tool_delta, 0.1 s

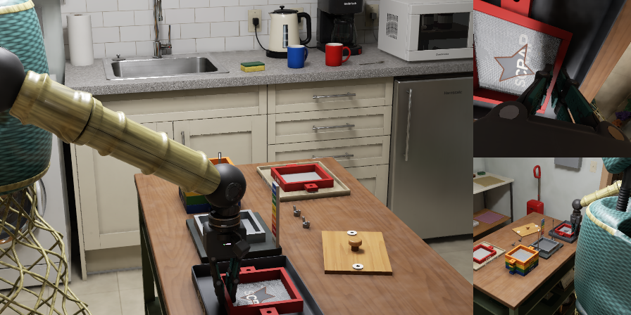R -35 733 1327, -1 100 0, -98 -1 -21, 10. Base. Camera 771, 0 32 95, 100 2 0

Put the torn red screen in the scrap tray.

R499500510500500500516 B500500500
